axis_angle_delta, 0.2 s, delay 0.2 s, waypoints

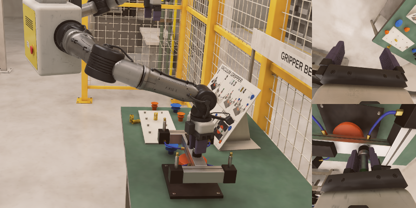R 306 -719 152, 0 0 -100, -7 -100 0, 28. L 597 245 429, 0 0 -100, 0 -100 0, 94. Camera -401 -1733 740, 44 83 -34, 89 -45 6

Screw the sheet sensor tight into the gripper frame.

right position: -0.1 0.0 0.1; rotation: 0.00 0.00 -1.00 48.9; gripper: 0.0
left position: -0.1 -0.1 0.0
